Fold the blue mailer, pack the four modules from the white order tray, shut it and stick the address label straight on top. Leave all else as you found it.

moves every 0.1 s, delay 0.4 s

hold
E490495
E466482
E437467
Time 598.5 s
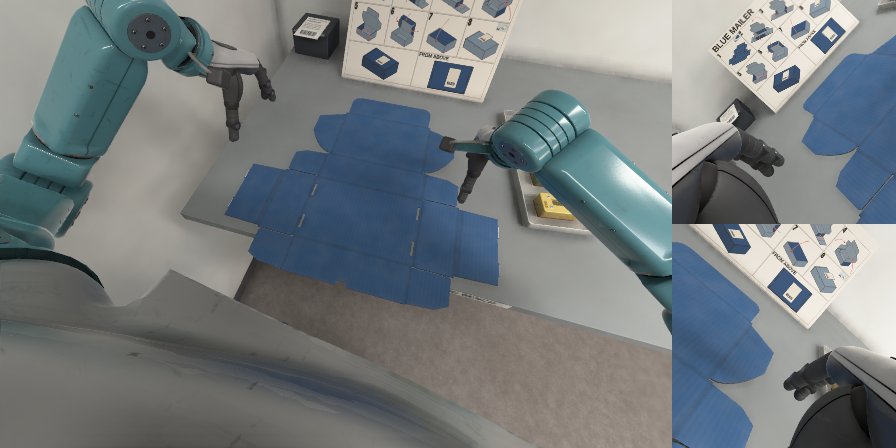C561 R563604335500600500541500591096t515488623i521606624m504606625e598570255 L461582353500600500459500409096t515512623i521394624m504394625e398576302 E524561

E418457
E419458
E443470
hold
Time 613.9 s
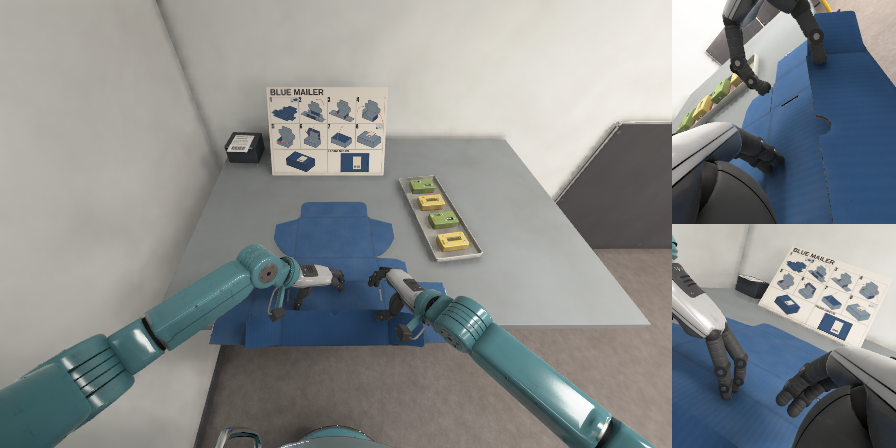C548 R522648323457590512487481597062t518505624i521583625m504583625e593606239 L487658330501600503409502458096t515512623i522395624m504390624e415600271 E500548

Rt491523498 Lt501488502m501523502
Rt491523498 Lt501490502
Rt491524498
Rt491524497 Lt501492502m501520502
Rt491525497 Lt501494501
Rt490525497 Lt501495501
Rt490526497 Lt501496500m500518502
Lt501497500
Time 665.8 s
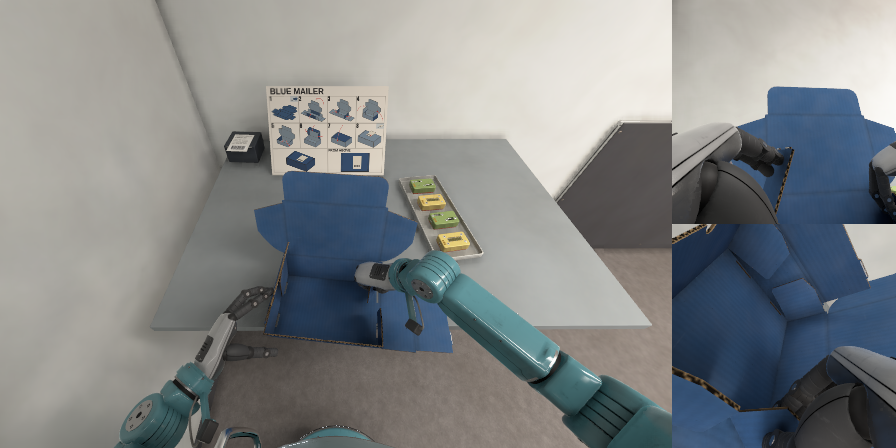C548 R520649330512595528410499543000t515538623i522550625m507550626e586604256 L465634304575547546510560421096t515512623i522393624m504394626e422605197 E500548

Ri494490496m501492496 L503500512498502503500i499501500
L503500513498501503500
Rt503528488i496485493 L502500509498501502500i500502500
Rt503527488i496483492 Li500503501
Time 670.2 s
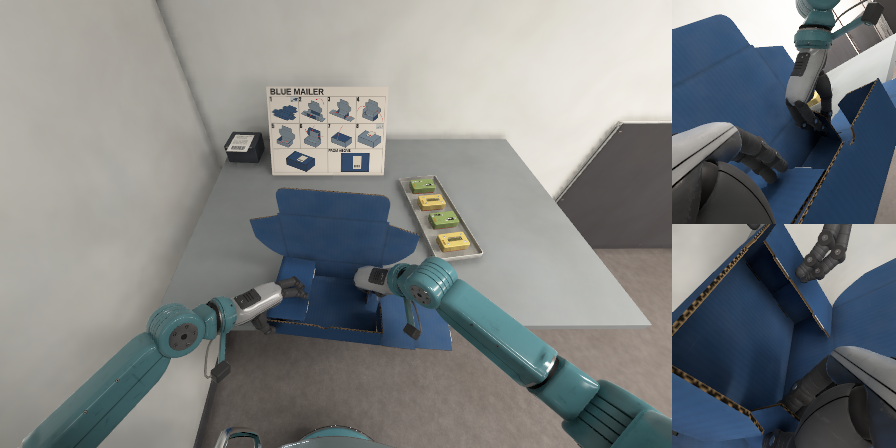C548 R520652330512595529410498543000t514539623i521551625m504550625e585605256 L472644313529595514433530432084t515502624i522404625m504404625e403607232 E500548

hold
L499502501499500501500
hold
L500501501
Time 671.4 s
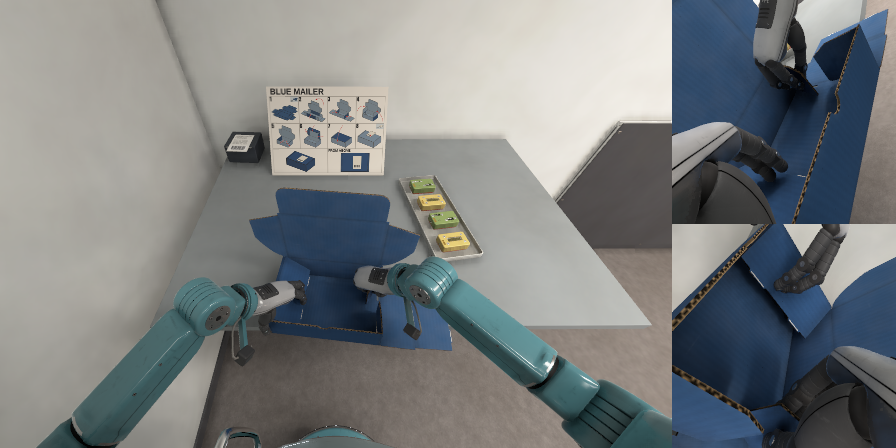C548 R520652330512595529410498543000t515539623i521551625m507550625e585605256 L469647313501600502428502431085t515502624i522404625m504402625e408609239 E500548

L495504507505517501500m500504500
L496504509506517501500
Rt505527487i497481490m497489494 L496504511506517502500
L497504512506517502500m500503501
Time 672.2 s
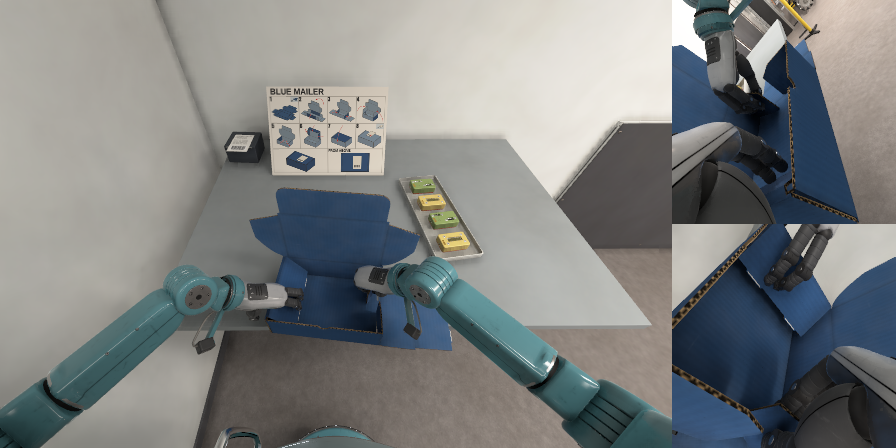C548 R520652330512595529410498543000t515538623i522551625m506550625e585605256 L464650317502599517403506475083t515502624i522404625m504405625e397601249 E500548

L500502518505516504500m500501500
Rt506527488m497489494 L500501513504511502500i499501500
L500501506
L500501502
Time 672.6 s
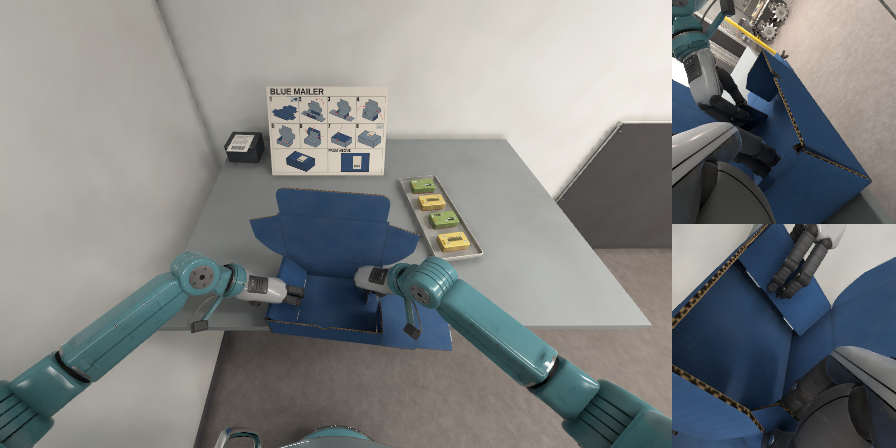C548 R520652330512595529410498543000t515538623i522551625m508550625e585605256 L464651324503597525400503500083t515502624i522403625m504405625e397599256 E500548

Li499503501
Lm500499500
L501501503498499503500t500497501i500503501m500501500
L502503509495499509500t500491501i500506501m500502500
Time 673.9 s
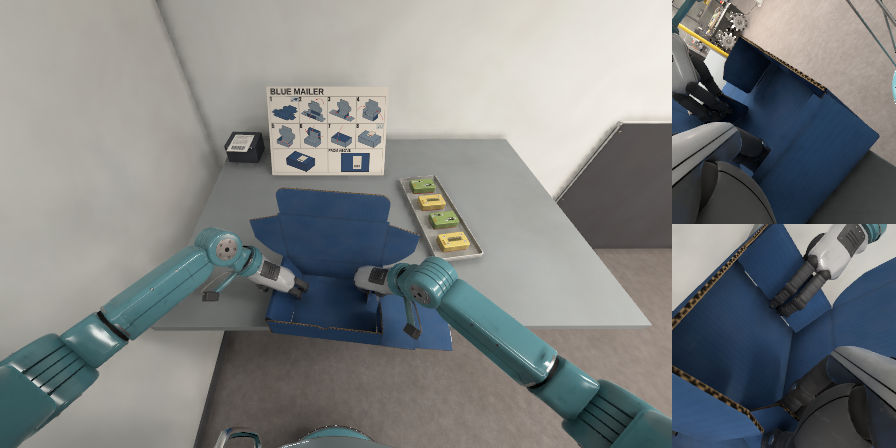C548 R520652330512595529410498543000t515538623i522550625m505549625e585605256 L464655331493597522401490513070t515494625i521409626m504409625e405597269 E500548

L499513500m500501500
L498515500
L498515501
Li501498501
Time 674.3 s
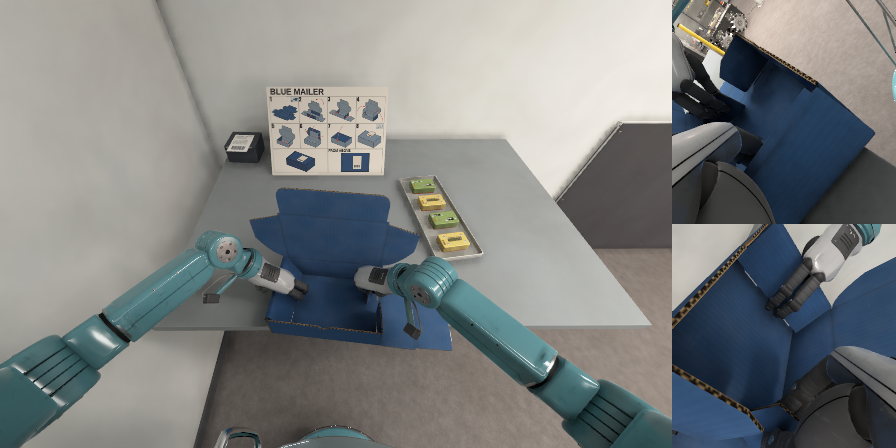C548 R520652330512595529410498543000t516538623i522550625m506550625e585605256 L464656331494597522401491513075t515498624i521409625m504407625e405597269 E500548

hold
Li501497501
Rt507524490i498484492m499490495
Rt503510496i499493497m499496498 Li500496501
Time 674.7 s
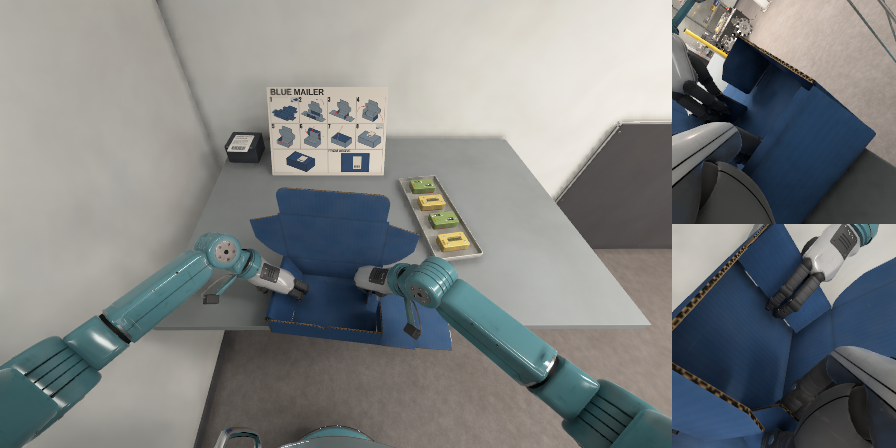C548 R520652331512595529410498543000t515538623i522550625m506550625e585605256 L465657331496598522401493513075t515498624i521410624m504408625e406597269 E500548

Rt500499500i501500500m500501500 Li500495501
Rt500499500i501501500
Rt500499500i500502500m501502500 L498515500
Rt501499500i500503500m500502500 Li501494500
Rt501496500i500506500m500505500
Rt501489500i500513500m500514500
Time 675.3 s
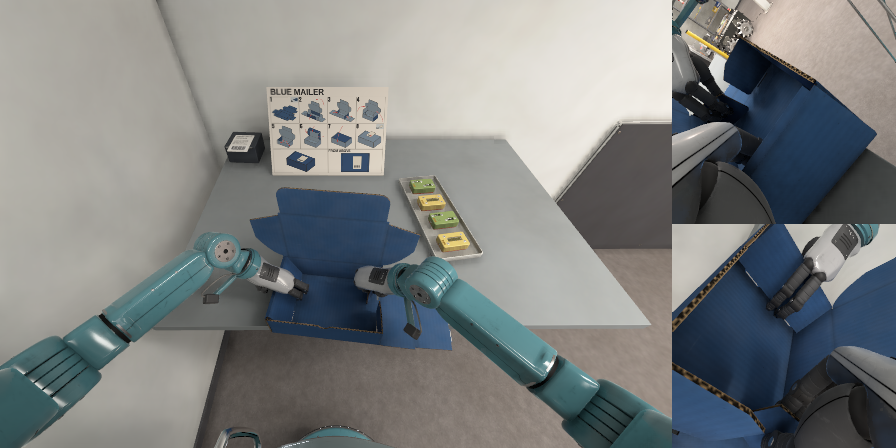C548 R520652331512595529410499543000t515537623i521551625m506550625e585605256 L465656331497598521401494514074t515498624i521410626m504408625e406597269 E500548

Rt500485500i500517500m499516500 Li500494499
Rt500483500i500518500m498517500 Li500493499
Rt500483500i500518500m498516500
Rm499514500 Li500493499
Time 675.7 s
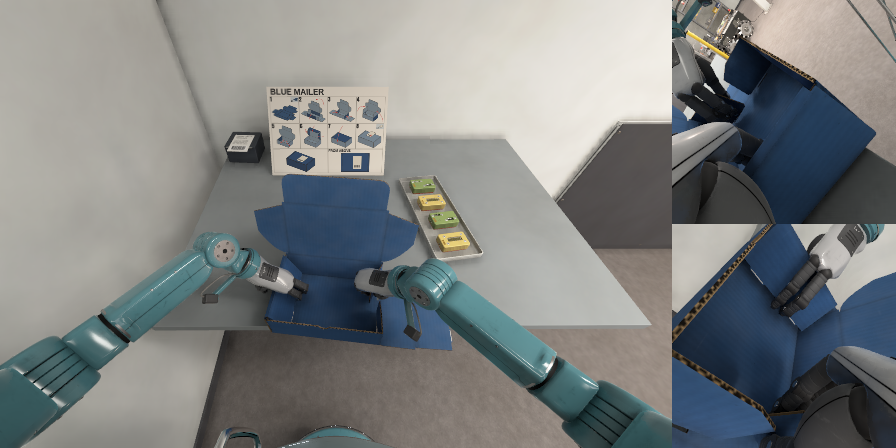C548 R520653330513595528410499543007t515533624i522556625m506555625e585605256 L465656331497598521401494514075t515498624i521410626m504408625e405597269 E500548

hold
Rt500499500
Rt500501500 Li500493499
hold
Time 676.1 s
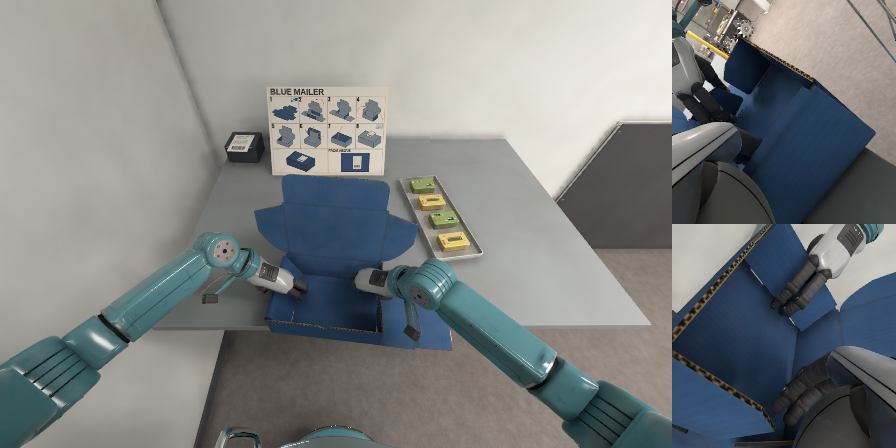C548 R520653330512595528410499543050t515513624i522579625m505577625e585605256 L464656331497598521401494514075t515498624i521409626m504408625e406597269 E500548

Li501492499
R500500502
R499498503501500500500
R499497503
R500497503
R501497502
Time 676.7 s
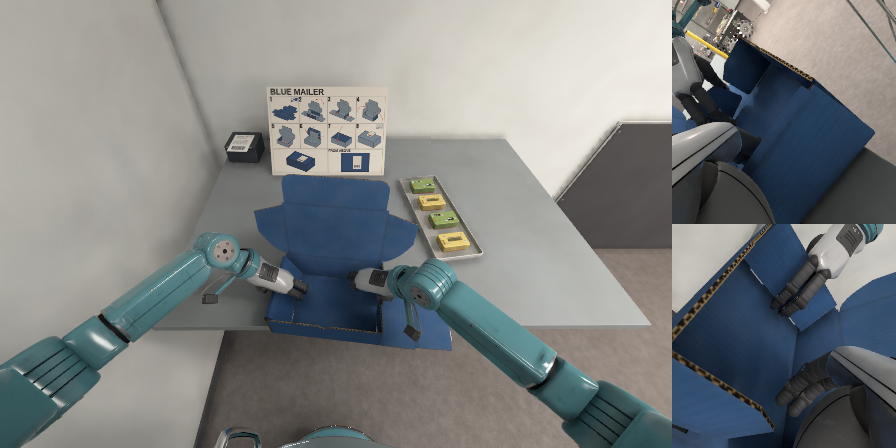C548 R520653330512595528410499543057t515510624i522582625m504583625e585605256 L464656331497598521401494514075t515498624i521409625m504408625e405597269 E500548

R502498502
R502499501 Lm500501500
R502499501
hold
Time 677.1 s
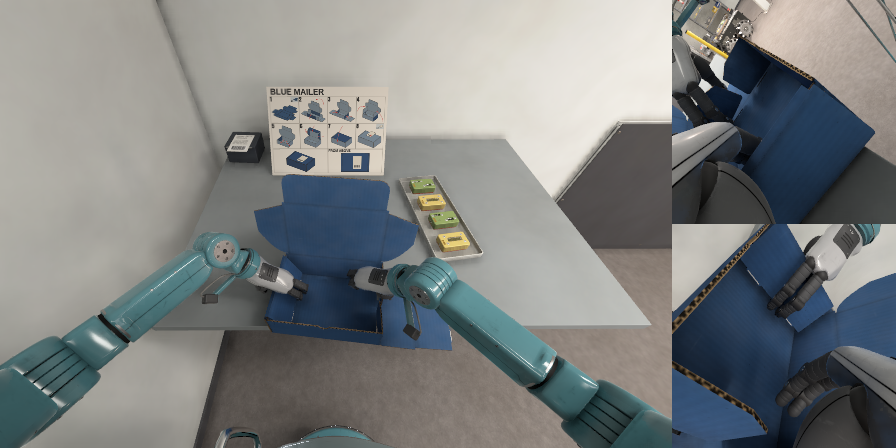C548 R520652330512595529410499543057t515510624i522582625m504583625e585605256 L464656331497598521401494514075t515498624i521408625m504407625e406597269 E500548

R502500501
R502499501
R502498501 Li500492500m500502500
R502482496
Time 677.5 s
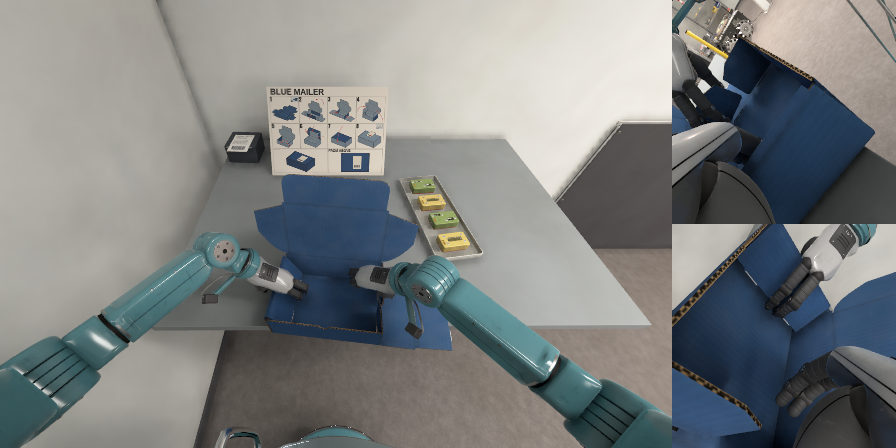C548 R521651330512595529410499543057t515510624i522582625m504583625e586605256 L464656331497598521401494514075t515498624i521408625m504407625e405597269 E500548

R504462490500500501500
R513455492499504505500 Li500491499
R525461498497509510500
R532467501496511513500
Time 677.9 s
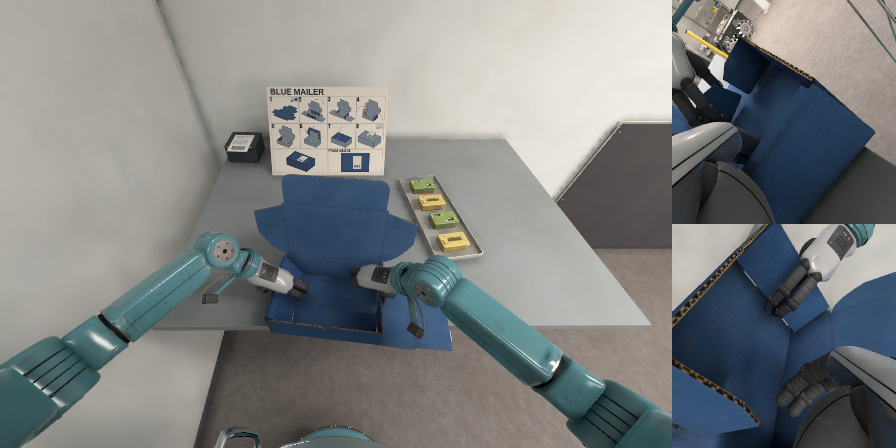C548 R521650330512595529410499543057t515510624i522582625m504583625e586605256 L464656331497598521401494514075t515498624i521409625m504408625e405597269 E500548

R534470500496511514500
R534474496496511514500 Li501491498
R534478493495512514500
R535483489495512514500
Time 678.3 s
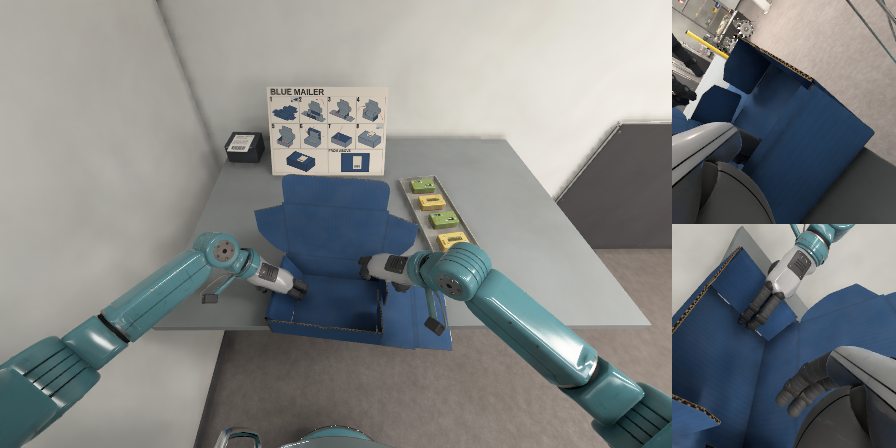C548 R528632327505596526414491551057t515510624i522582625m504583625e597600252 L464656331497598521401494514075t515498624i521409626m504408625e405597269 E500548

R535487485495511514500
R534493481495511514500
R533498479495511514500
R532503476495511514500e516478453
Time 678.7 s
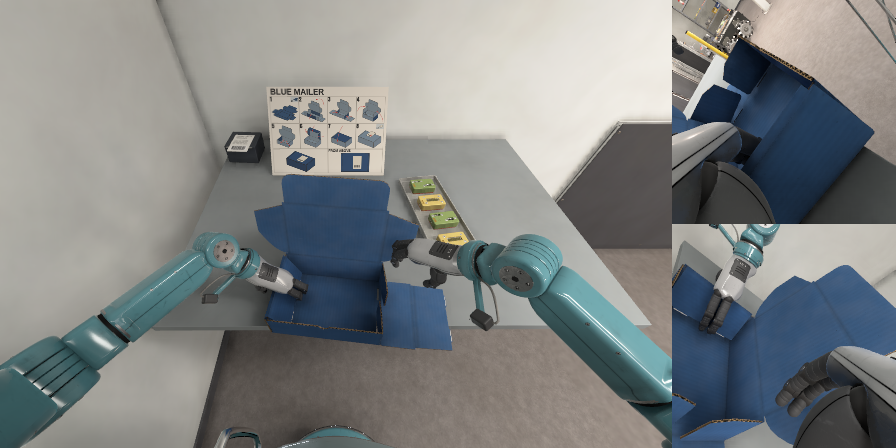C548 R540622324491597522425479563057t515510624i522582625m504583625e606596245 L464656331497598521401494514075t515498624i521408625m504408625e405597269 E500548

R531507474495511514500e509480452
R528513472495511515500e502484452
R525519471495511514500
R523526470495512514500 Li500491500
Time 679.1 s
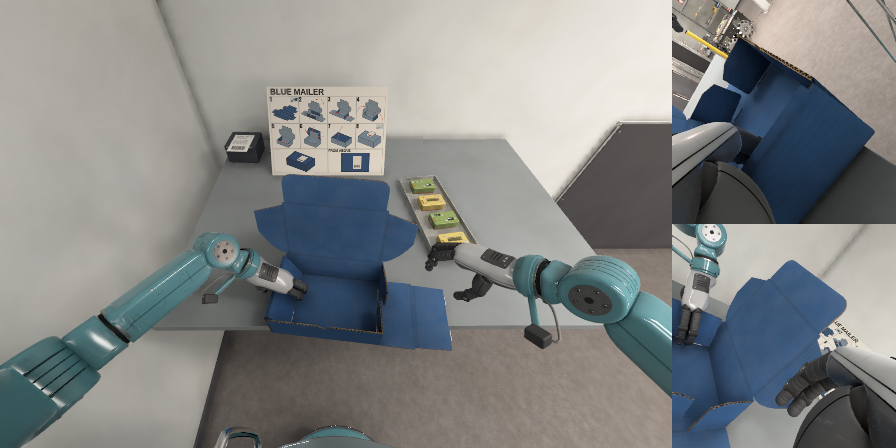C548 R553618316474595518442470576057t515510624i522582625m504583625e617586229 L464656331497598521401494514075t515498624i521408625m504408625e405597269 E500548

R520530469495512514500
R515535470496512513500
R510539473496512513500
R504543476496512513500
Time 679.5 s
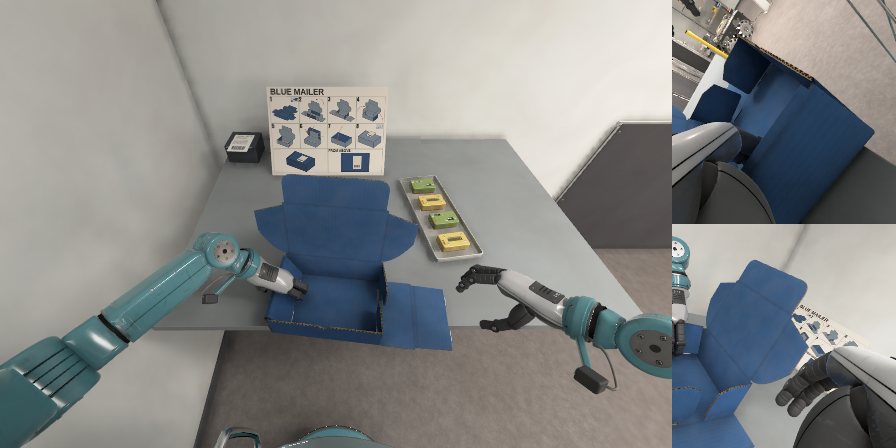C548 R564622304458589518462465586057t515510624i522582625m504583625e618579209 L464656331497598521401494514075t515498624i521408625m504408625e405597269 E500548

R500545478497512513500
R494548482497513513500 Li501490498
R490549486497513513500
R484550491497513512500
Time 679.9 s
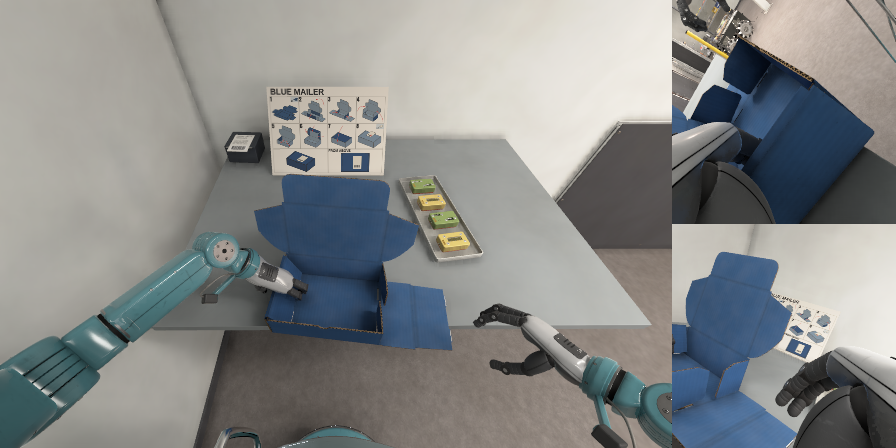C548 R571637290443579523488464593057t515510624i522582625m504583625e599587189 L464656331497598521401494514075t515498624i521408626m504408625e405597269 E500548

R481550495498513511500e462521510
R485535498499509507500e479512509
R494515500499504503500
R500503501499501500500
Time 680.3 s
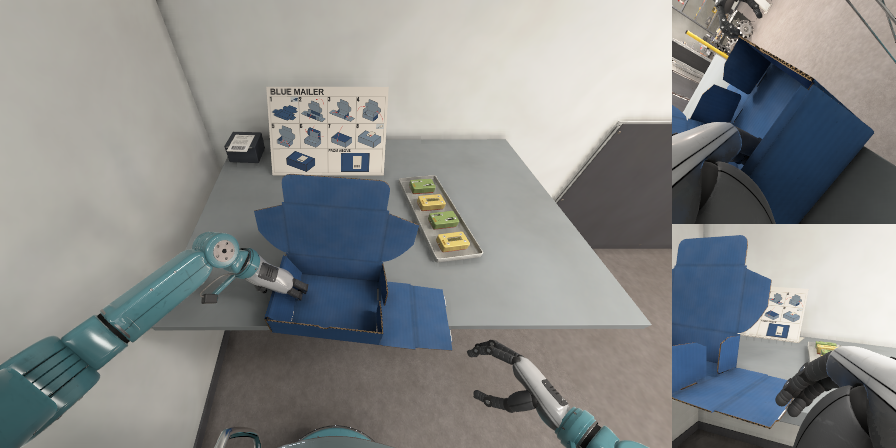C548 R568654283435569531510467594057t515510624i522582625m504583625e583596186 L464656331497598521401494514076t515498624i521408625m504408625e405597269 E500548

hold
Li501491499
R499501506
R498503519
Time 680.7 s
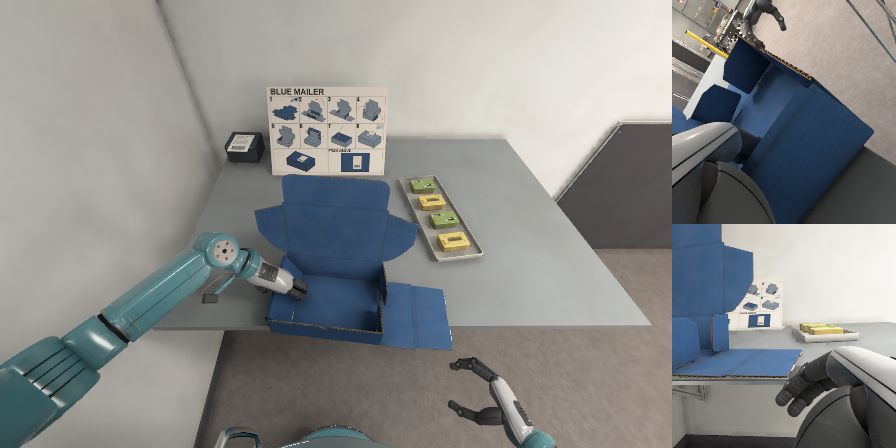C548 R562668281432562539526470592057t515510624i522582625m504583625e573602190 L464656331497598521401494514076t515498624i521408625m504408625e405597269 E500548

R497501526500499500500
R495490523501498499500
R493478514502495497500 Lm499502499
R496470509505491494500
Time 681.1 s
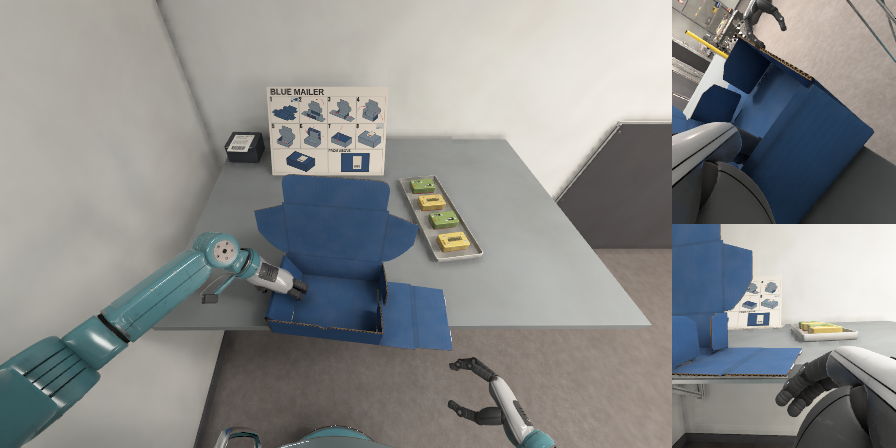C548 R562668283432562539526470592057t515510624i522582625m504583625e573603192 L464656331497598521401494514076t515498624i521408625m504408625e405597269 E500548

R498469509507488492500
R499474511509486492500e523494505 Lm500502500
R498479511509486492500i500501501
R498481512509486491500
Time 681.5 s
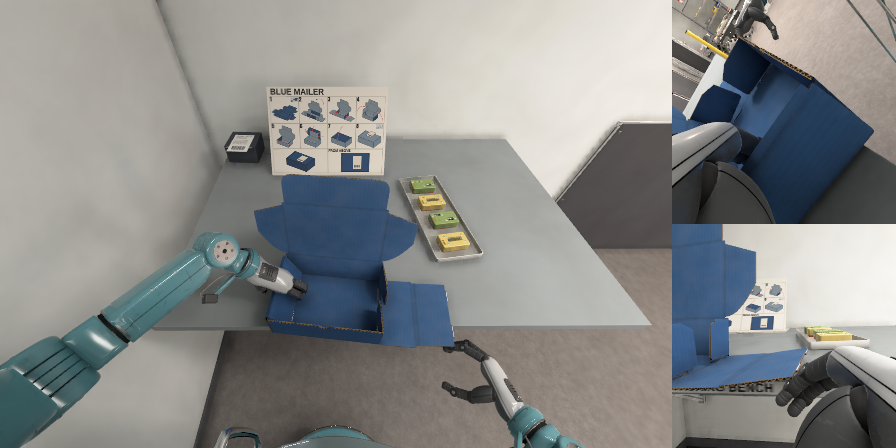C548 R560662290432563537520467592057t515510624i521582625m504583625e578602193 L464656331497598521401494514076t515498624i521408625m504408625e406597269 E500548

R497481513509485491500i499502500
R495482514509485491500 Lm500503501
R493483514509485491500 Li501492499
R492483514508486491500
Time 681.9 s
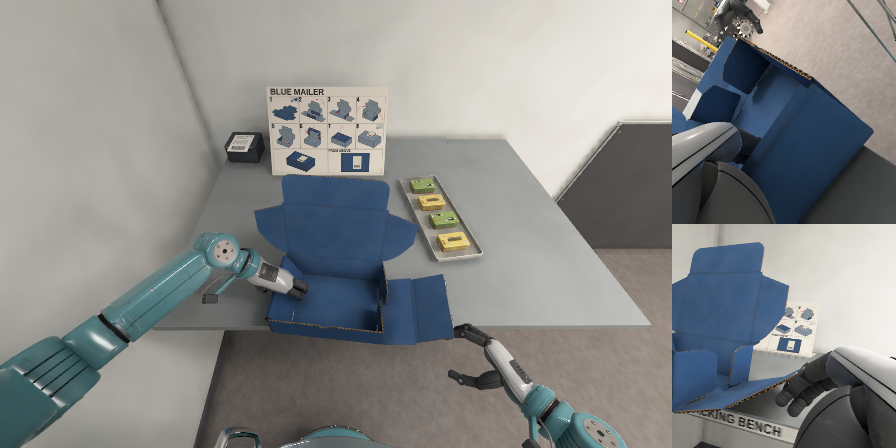C548 R560653293433567532500456590057t515510624i521582625m504583625e585601195 L464656331497598521401494514076t515498624i521408625m504408625e405597269 E500548

R491483515508486491500i501501500 Lm501502500
R491484515509485491500
R490485515509485491500
R488486515509486491500
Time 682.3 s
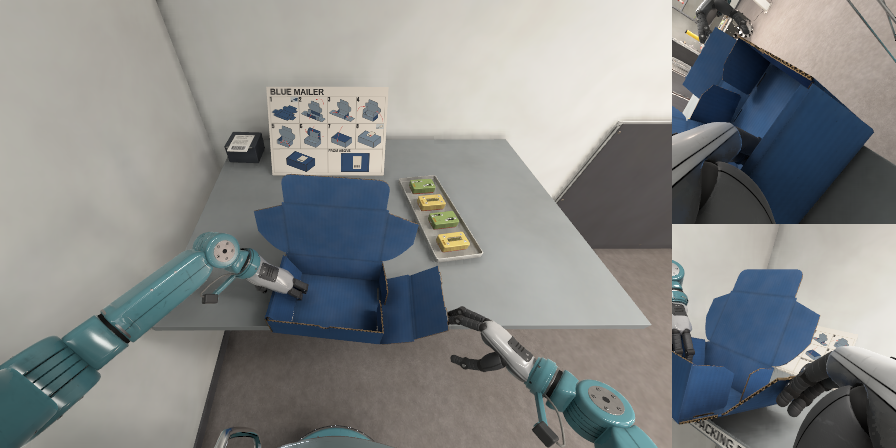C548 R558645298436572528475447581057t515510624i520583625m504583625e592600201 L464656331497598521401494514075t515498624i521408625m504408625e405597269 E500548

R486487515508486491500
R485488516508485491500
R485489516509485491500
R484490516509486492500
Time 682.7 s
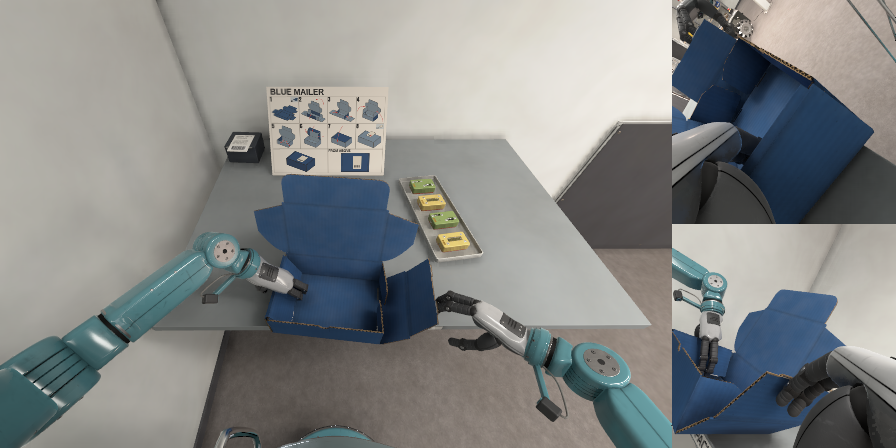C548 R554638304441577524452442566057t515510624i521583625m504583625e599600210 L464656331497598521401494514075t515498624i521408625m504408626e405597269 E500548

R483491516508486492500
R481493518508486491500
R479496519509486491500 Lm499501499
R478497518509486491500i500499500
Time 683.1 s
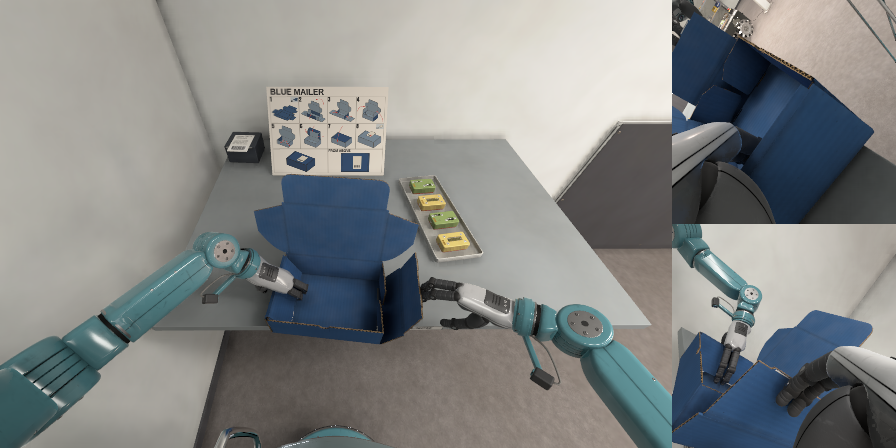C548 R548633309447582522432443546057t515510624i521583625m504583625e603600222 L464656331497598521401494513075t515498624i521408625m504408626e405597269 E500548

R475499516507488493500i500499500m499501501
R471503511503493496500
R469508507501498498500 Lm500502500
R470514505
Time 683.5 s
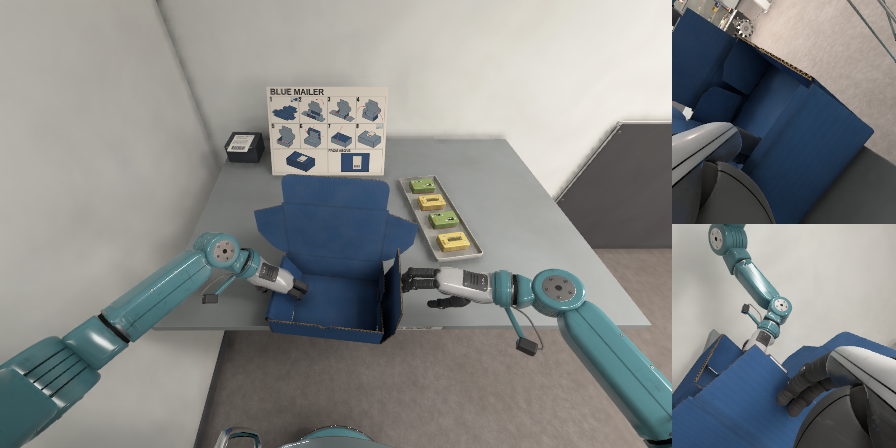C548 R540630316453585522418448524058t515510624i521584625m505583625e602600235 L464656331497598521401494513075t515498624i521408625m504408625e405597269 E500548

R474521505500500497500i500502500 Li501492500
R479527504499500494500i500504500 Lm500502501
R485529503498500490500i500504500m501499499
R492526502498501486500i500503500
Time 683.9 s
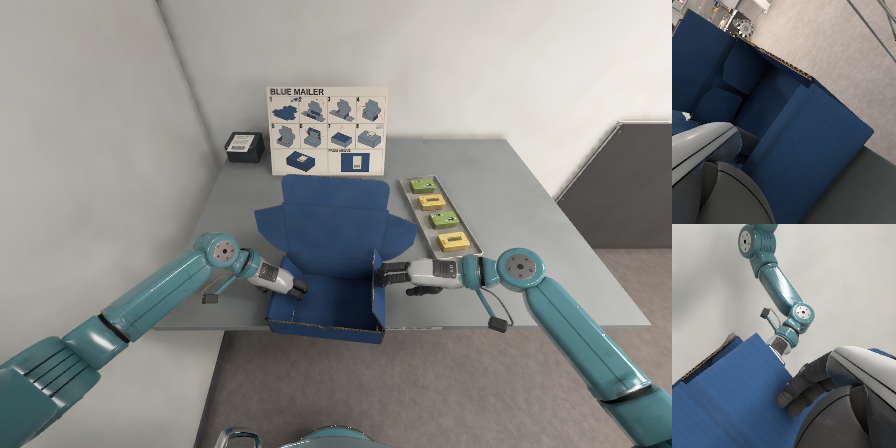C548 R529631321457587523412453511057t515510624i521581625m504584626e597602245 L464656331497598521401494514076t515498624i521408625m504408625e405597269 E500548

R498522502498501482500 Lm501502500
R502519502498500481500
R504519501498500480500 Li502491498
R507520501498500480500
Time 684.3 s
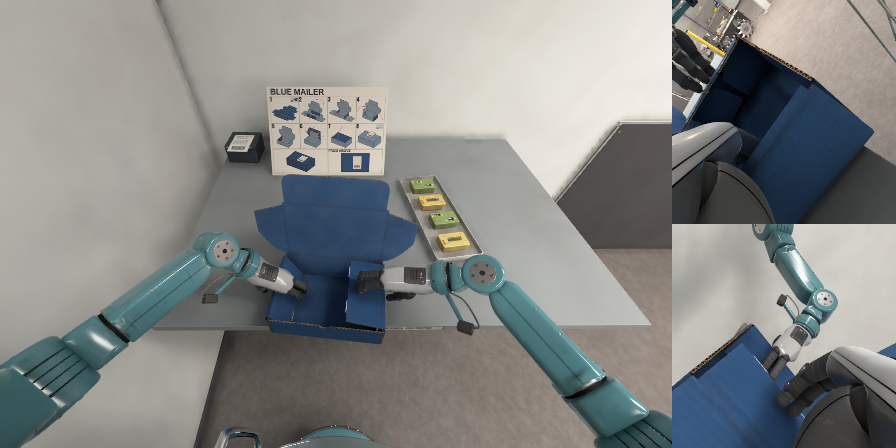C548 R520641322464591522409461511057t515510624i521583625m504583626e591605249 L464656331497598521401494514075t515498624i521408626m504408626e405597269 E500548

R511518501497500480500m499500501
R514515500497500480500i500499501
R513510500498500484500 Li501492499
R507506501499500491500i501498500
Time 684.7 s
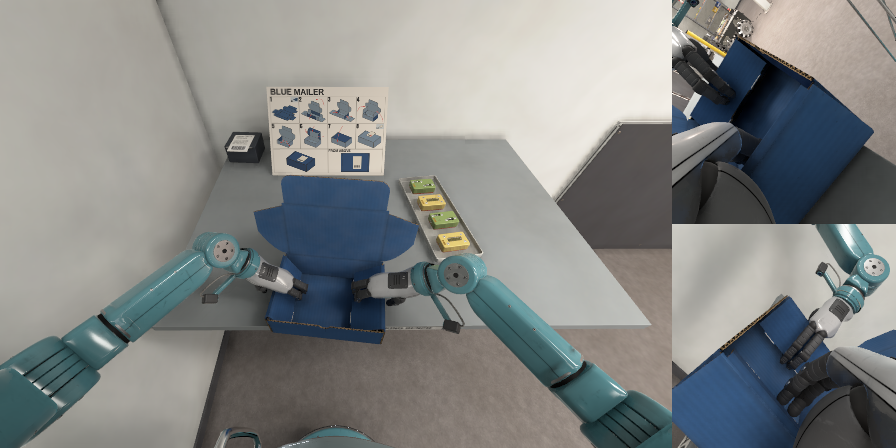C548 R521649322489597519402486512058t515510624i521584625m504583625e589604253 L464656332497598521401494514075t515498624i521408626m504408626e405597269 E500548

Ri501497500 Lm499501499
hold
Rm501499500
Ri500497500 Lt500497500i501497499m500501500
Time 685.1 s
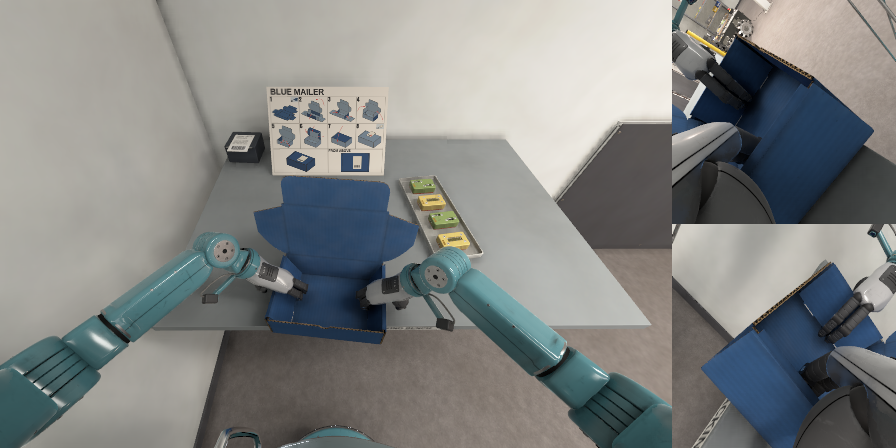C548 R527655321515598516402513512059t515510624i521585626m504584626e587603258 L464656332497598522401494513076t515498624i521407625m505408626e406597269 E500548

L500508500500499503500t500493500i500504500
L500500501500500501500i500507500
Ri499497500 L500497499500500503500t500494501i500503501m500500501
L500495497500499506500t500495501i500506501m500502501
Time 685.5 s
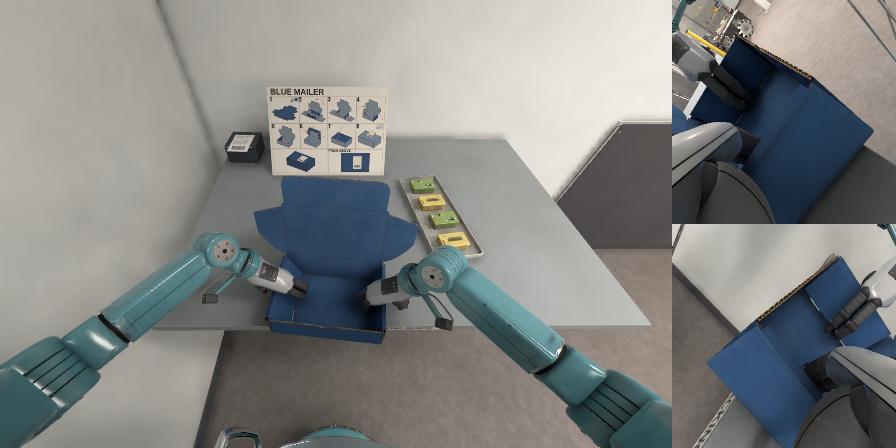C548 R528655321517597516402515512058t515510624i522584626m504583626e587603258 L464656332497598522401494513076t515498624i521408625m504408625e406597269 E500548

Rm500499499 L500496495499498508500t501486499i500512500m500506500
L500497495498498508500t501475496i499520499m500510499
R503499501m500498499 L495497497t501474495i499521499m500510499
R505496501 L488497500500500502500t499511501i500502500m500503500
